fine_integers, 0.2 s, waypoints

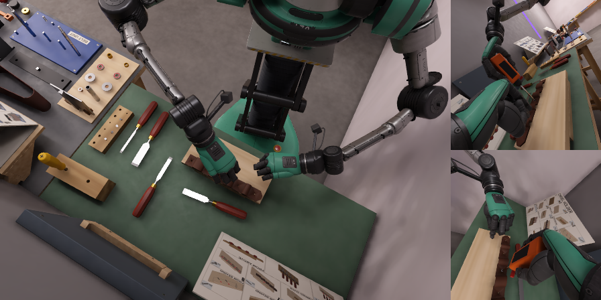R 476 -109 1012, 0 7 -100, 58 82 5, 36, tips 15 18 124, 24 68 126, 5 69 125, -11 67 121, -28 65 110. L 428 -9 928, 13 -48 -87, -22 84 -50, 0, tips 21 -44 81, 18 -46 124, 6 -44 74, -10 -40 66, -22 -39 60. Base. Camera 679 -84 1732, -33 -5 -94, -25 97 4
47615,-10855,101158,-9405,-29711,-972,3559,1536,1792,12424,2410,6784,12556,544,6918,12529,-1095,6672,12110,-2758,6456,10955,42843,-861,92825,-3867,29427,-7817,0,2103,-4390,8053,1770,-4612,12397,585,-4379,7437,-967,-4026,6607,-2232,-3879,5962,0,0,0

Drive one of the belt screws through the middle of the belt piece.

47568,-10993,99730,-9471,-29637,-907,2062,1936,5992,10824,2010,4484,11656,444,5618,12029,-1195,6272,12010,-2750,6446,10953,42967,-898,92776,-3873,29441,-7810,0,2108,-4407,8058,1749,-4720,12480,584,-4379,7428,-948,-3999,6631,-2215,-3899,5998,21,1,5
